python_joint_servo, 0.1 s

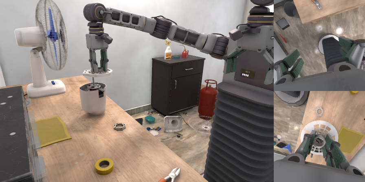R joints 112 38 -105 53 -75 100 -81, 712 -384 276, 0 1 -100, 100 9 0, 32. L joints 120 47 -90 114 -62 101 -110, 436 135 322, 0 0 -100, 0 -100 0, 112. Torso joints 336. Camera 1003 439 490, -48 -80 -36, -86 51 0
right.servo_j([1.963, 0.662, -1.837, 0.921, -1.308, 1.737, -1.418])
right.gripper.move(0.032)
left.servo_j([2.098, 0.816, -1.574, 1.983, -1.082, 1.768, -1.926])
left.gripper.move(0.112)
torso.move(0.336)

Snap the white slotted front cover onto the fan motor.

right.servo_j([1.960, 0.679, -1.824, 0.859, -1.339, 1.756, -1.774])
right.gripper.move(0.022)
